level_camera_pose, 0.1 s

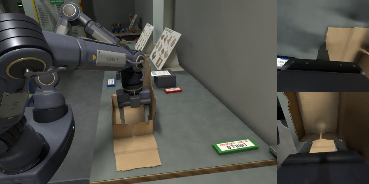R -25 383 560, 1 100 0, 98 -2 18, 75. L -89 446 944, 0 100 0, 14 0 -99, 0. Base. Camera 462, -1 43 90, 100 3 0
R494596390501600500598498518075 L478611486500600500514500401000 B500500500

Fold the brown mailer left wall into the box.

R493598390500600500598500518076 L478607484501600494514494401000
